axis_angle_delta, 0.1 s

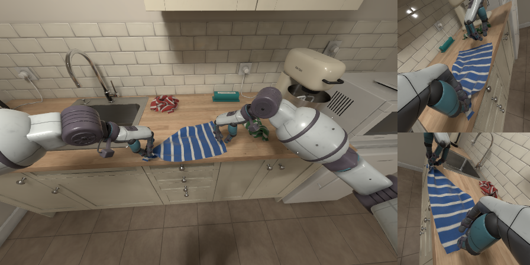R 606 -159 986, -1 0 -100, 63 78 -1, 13, tips 21 42 153, 30 75 156, 6 74 155. L 551 181 991, 1 0 -100, -71 70 -1, 0, tips 20 -49 154, 30 -60 154, 5 -63 154. Base. Head -5 45. Camera 195 -7 1449, 70 -6 -71, -9 -100 0

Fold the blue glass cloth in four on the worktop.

right position: 0.0 0.7 -0.9; rotation: -0.31 0.03 0.95 1.6; gripper: 4.5; thumb: 0.0 -1.7 -0.1; index: 0.0 1.7 -0.1; middle: 0.0 1.6 0.0
left position: 0.0 0.0 0.0; thumb: 0.6 -3.6 -1.7; index: -0.2 2.2 -1.1; middle: 0.1 1.1 -0.5
base: 0.0 0.0 0.0
